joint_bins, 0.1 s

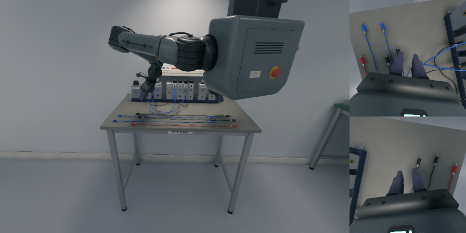R joints 115 2 -131 122 -72 12 109, 338 -175 122, 0 -50 -87, -100 2 -1, 25. L joints 101 40 -118 102 -74 -26 15, 555 313 124, 37 34 -86, 68 -73 1, 25. Torso joints 618. Base. Camera -524 539 504, 82 -36 -44, -39 -92 2

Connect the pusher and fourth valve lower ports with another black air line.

120 132 125 124 131 128 143 69 125 120 121 121 127 134 150 69 129 128 128 128
